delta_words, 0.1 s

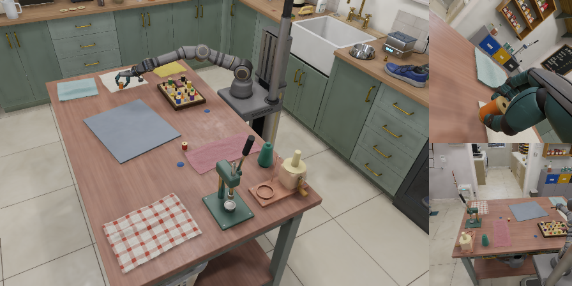R -511 1024 1698, -39 92 2, -92 -39 5, 21, tips 13 23 104, 20 55 105, 5 57 105. Base. Camera 1084, 2 65 76, 100 -4 0

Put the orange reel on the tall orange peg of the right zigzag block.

R right 1 up 12 tipaway 0 close 15t501508498i499496499m500496498
